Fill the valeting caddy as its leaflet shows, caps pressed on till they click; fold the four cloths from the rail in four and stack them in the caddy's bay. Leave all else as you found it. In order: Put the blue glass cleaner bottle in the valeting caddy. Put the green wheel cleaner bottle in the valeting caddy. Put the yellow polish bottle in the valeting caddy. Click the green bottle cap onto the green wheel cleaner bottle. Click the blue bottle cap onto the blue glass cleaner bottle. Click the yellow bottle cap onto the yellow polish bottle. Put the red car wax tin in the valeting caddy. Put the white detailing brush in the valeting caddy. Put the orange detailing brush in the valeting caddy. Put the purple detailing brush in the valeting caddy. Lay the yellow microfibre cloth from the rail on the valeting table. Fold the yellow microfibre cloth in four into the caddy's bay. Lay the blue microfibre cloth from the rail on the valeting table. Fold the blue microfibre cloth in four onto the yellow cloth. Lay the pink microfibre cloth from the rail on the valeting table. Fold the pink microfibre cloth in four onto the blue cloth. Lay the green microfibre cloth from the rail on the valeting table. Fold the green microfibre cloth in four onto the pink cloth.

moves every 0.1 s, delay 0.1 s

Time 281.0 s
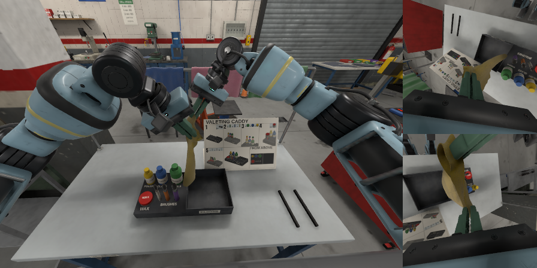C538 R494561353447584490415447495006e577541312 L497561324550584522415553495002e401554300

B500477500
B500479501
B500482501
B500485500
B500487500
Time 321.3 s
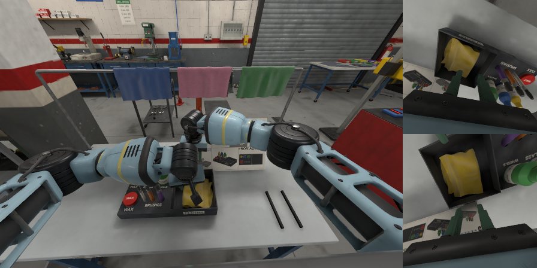C538 R494620357500600502400500509035e557559314 L489620322496597523402500481035e414570302

R513465507505513498500 L492464510503487502500e502476505
R514467508505515497500 L490468512503485502503e501465506
R515469509505515497500 L489469513503485502500e501458505
R514471509506515497500 L489471514503485502500e501462502
R514470509506515497500 L488470515503485502500e502463500
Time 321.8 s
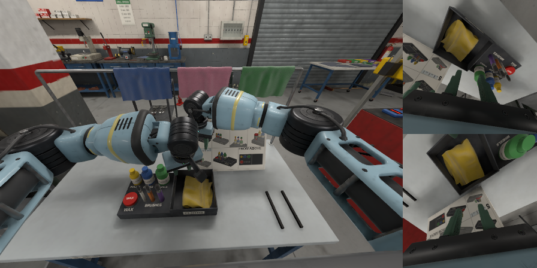C538 R502602361506599511406502534038e563548314 L484602328486595526410498457038e415555304

R514471508505515496503 L488471514503485502500e503466499
R515472508505516496500 L488472514502485503500e504466498
R515470509506515497500 L489470514503485503503e506463496
R516470509506515497500 L489470514503485502500e506465495
R515471508506515497500 L489471514503485502500e506468494
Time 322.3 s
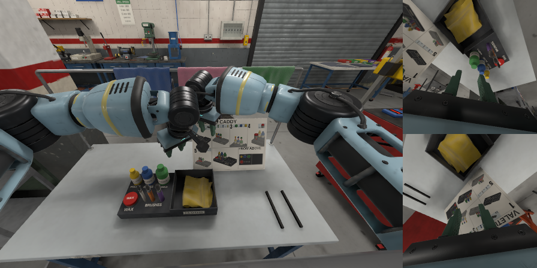C538 R510586366516597518419502559041e565538314 L478586336474593526426498433038e416535303

R513471508505515497500 L488472515503485502500e508470494
R513471508506514497503 L488469516503484502504e508469492
R512472508507513499500 L489469519504485498500e504477493
R511472509508510503500 L491468522506486494500e497485493
R507471510509508507500 L491467525507487490500
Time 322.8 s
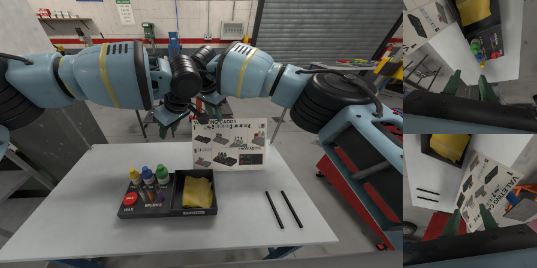C538 R516570370525595520441498581044e562529312 L472570344465590525446502416042e421519300

R504468510509508509500 L495470525507489488500
R503469510508509510500 L496469526507490488500
R502468510508509510500 L496469526508491489503
R503468510508509510500 L497469526508491489500
R503467510508510510500 L496469527508490489500
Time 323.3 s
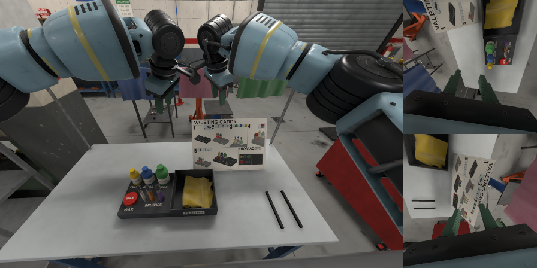C538 R518553375513594531458477588044e567523310 L470553358479593531466523409045e418515297

R503468510508510510500 L496468527508490489500
R502468510508510510503 L497469527509491489500e506491497
R503468510507510510500 L496469527508491490500e508490496
R503467510507510510500 L496469526508491490500
R503472509507509509500 L497473524507491490500
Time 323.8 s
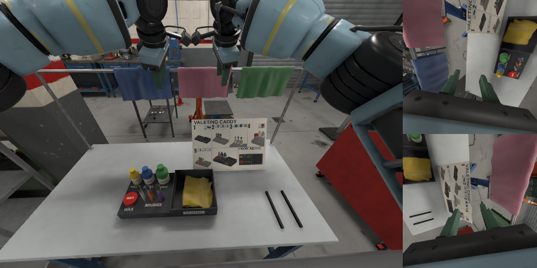C538 R520535380502590543481458589047e570516307 L468535373492590542489541410045e422511296

R503474508507507507500 L497475521507492492500
R502482506505505505500 L498482515505495494500
R501490503502504504500 L499490509503497497500
R500495502501502502500 L499496504
hold
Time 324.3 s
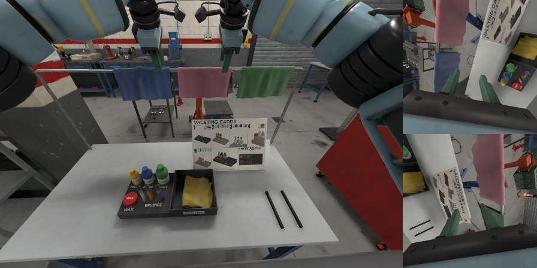C538 R521525383498587550496450587047e569512305 L467526381497587549504550413045e427510296

hold
hold
hold
B502503500
B504507500
L498500501500500499500 B507512500
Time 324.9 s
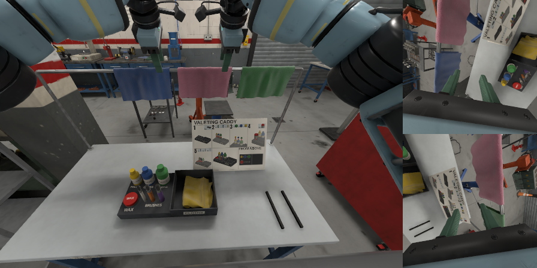C538 R521525384498586550496450586047e569512305 L467525381497587550504550413045e427510296

B511517500
B514522500
L499501502 B516526500
B518529500
B520532500
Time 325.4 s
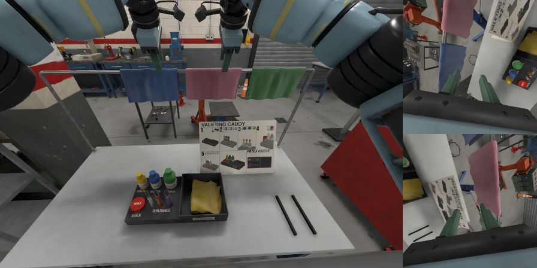C538 R521525383498586550496450586047e571512304 L467525381497587550504550413045e428510295

R499500500 B521534500
B523536500
B523537500
B523537500
B523537500
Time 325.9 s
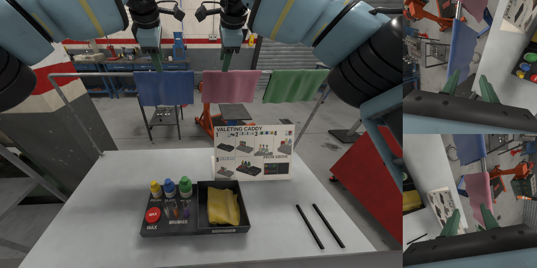C538 R521525383498586550496450586047e572512304 L467525381497587550504550413045e429510295

B523536500
B522535500
B520532500
B518529500
B516525500
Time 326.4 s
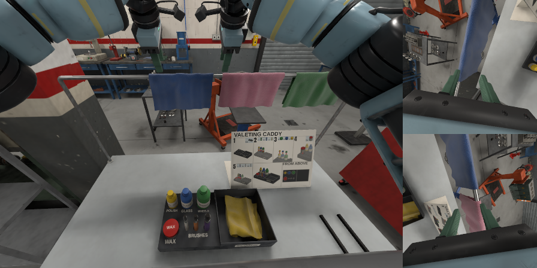C538 R521525383498586550496450586047e572512304 L467525381498587550504550413045e429510295

B513521500
B511517500
B508513500
B505508500
hold
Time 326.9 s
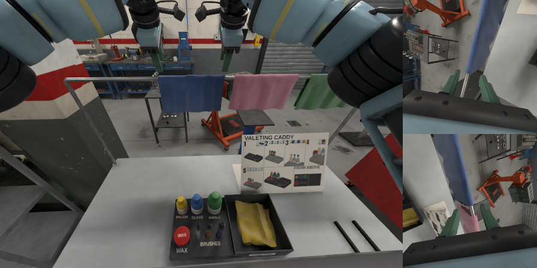C538 R521525383498586550496450586047e570512305 L467525381498587550504550413045e428510296

hold
R502500499
R501502501 L501502501
R499506503 L499506503
R500510505 L499510505
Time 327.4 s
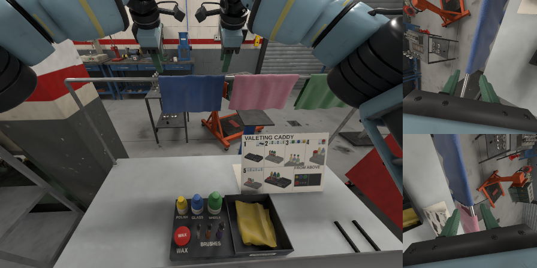C538 R521526384498586550496450586047e569512305 L467526381497587550504550413045e427510297

R501513505 L500513506
R502514505 L501513506
R502514506 L500513506
R501513506 L500512506
R499512506500499500497 L499512506
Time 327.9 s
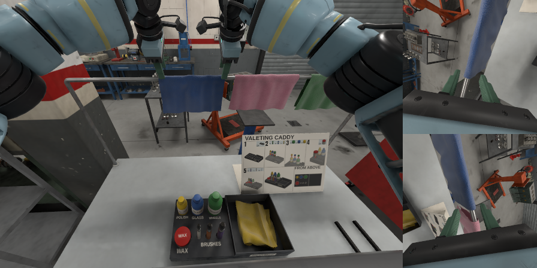C538 R522533387498586550496450586047e571516307 L467532384498587550504550413045e427513298

R499511506 L500510506
R500510506 L500510506500500500497
R500510506 L500511506
R500510505 L499510505
R500508504 L500507504
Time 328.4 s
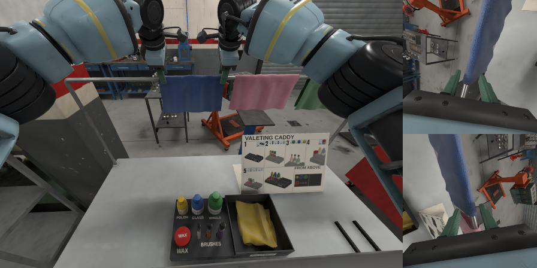C538 R522539390497586550495450586044e571519308 L467538387498587550504550413042e427516300

R500504502 L500504503
R500501501 L500502501
hold
hold
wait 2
R499500501500501501497 L499499501500500500497
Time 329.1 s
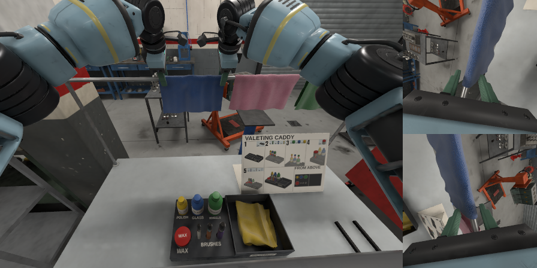C538 R522540391497586550495450586044e570520309 L467540388498587550504550413042e427518300

R498500502500501501496 L498499501501500500496
R498500502499500500497
L499500500500500500497
R500500500500500500497
R500500500 L501500500500500500497
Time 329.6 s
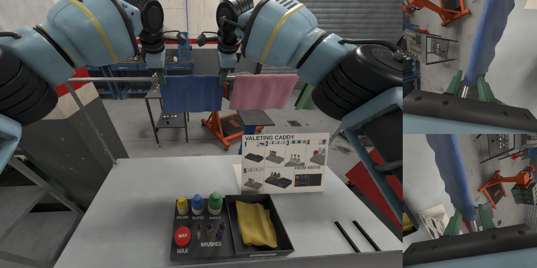C538 R521540391497587549496451587035e569520309 L467540389498586550504550414035e427518300

R500500500500500500497
L500500500500500500497
R500500500500500500497
L500500500500500500497
R500500500500500500497
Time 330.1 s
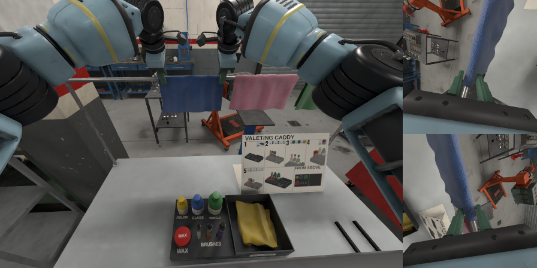C538 R521540391497587550496450587029e569520309 L467540389498586550504550414026e427518300

L500500500500500500497
R500500500500500500497
L500500500500500500497
R500500500500500500497
L500500500500500500497
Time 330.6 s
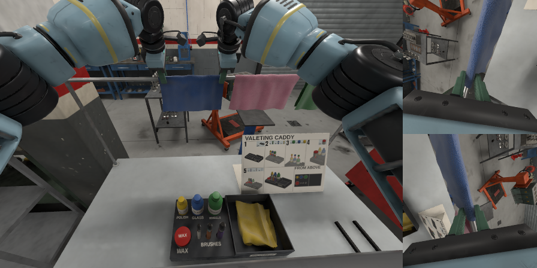C538 R521540391497587550496450587020e569520309 L467540389498586550504550414020e427518300

R500500500500500500497
hold
hold
hold
hold
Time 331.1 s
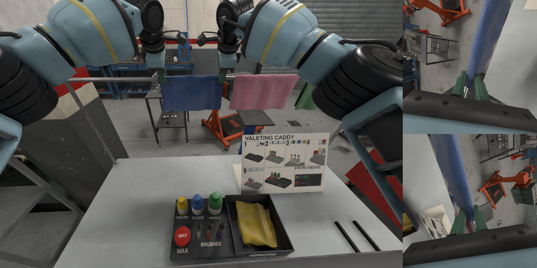C538 R521540391497587550496450587019e569520309 L467539389498586550504550414019e427518300

hold
hold
R500499499 L500500500
R500498499 L500499499
R500498499 L500498499
R500497498 L500497498
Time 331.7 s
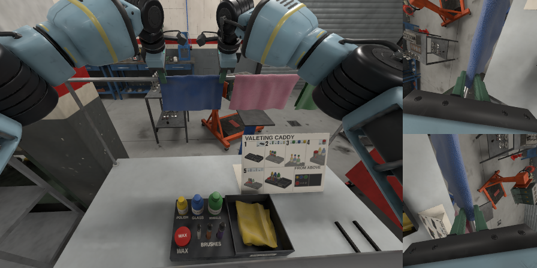C538 R521540391497587550496450587019e569520309 L467539388498586550504550414019e427517300

R500496498 L500497498
R500496497 L500497498
R500496498 L500497498
R500497498 L500497498
R500498498 L500498499
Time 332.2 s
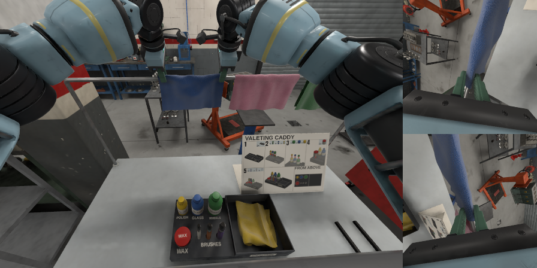C538 R521539391497587550496450587019e569519308 L467538388498586550504550414018e427517300

R500498499 L500499499500499500497
R500498499 L500499499
R500499499 L500498499500500500497
R500499500500500500497 L500499500
R500499500 L500499499500500500497
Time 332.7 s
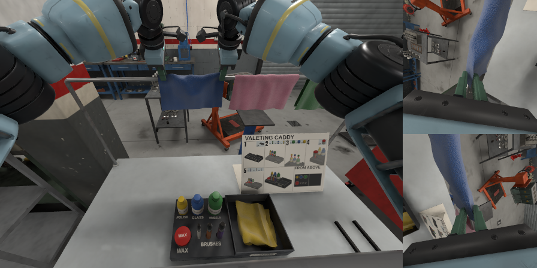C538 R521538390497587550496450587017e569519308 L467537387497586550505550414013e427516300

R500499499500500500497 L500498499
R500499499 L500498499500500500497
R501499500500500500497
R501498500 L500500499
R500498500500500500497 L500500500499500501497
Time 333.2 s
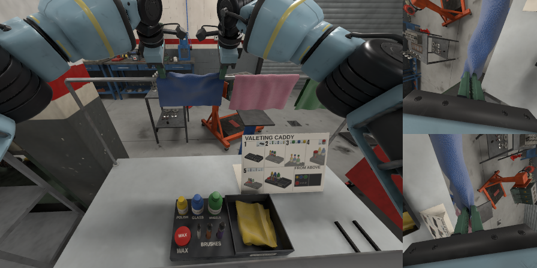C538 R521537389497587550496450587008e569518308 L467536387497586551505551414004e426516300

L500499500
R500500499 L500499500
L500498500
R500499498 L500498499
R500500499 L500499499500500499508
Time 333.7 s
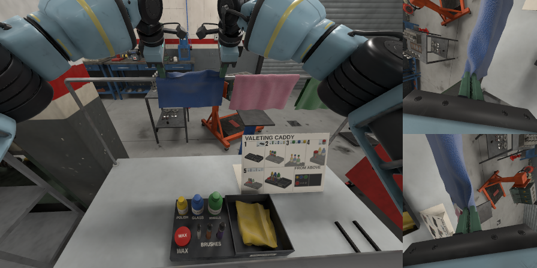C538 R521535389497586550496450586004e570518308 L467535386497587550504550413002e427515299

hold
hold
R500502500499500500496
hold
hold
